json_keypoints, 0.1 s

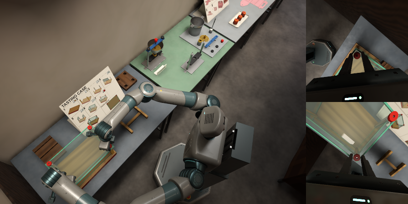R 579 205 184, 0 0 -100, 16 -99 0, 34. L 691 483 185, 0 0 -100, 92 39 0, 34. Base. Camera 278 507 1437, 11 -47 -87, -94 -32 6
{"right": {"points": [578.4, 205.2, 304.1, 574.2, 231.5, 184.1, 582.8, 178.4, 184.2]}, "left": {"points": [690.3, 482.8, 305.1, 715.6, 493.1, 185.2, 666.0, 472.2, 185.1]}, "base": [0.0, 0.0, 0.000]}

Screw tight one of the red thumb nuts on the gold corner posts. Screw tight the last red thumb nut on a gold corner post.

{"right": {"points": [578.6, 205.5, 304.2, 563.2, 227.2, 184.2, 594.2, 183.2, 184.3]}, "left": {"points": [689.9, 482.6, 304.7, 708.0, 502.8, 184.8, 672.5, 462.2, 184.7]}, "base": [0.0, 0.1, 0.000]}
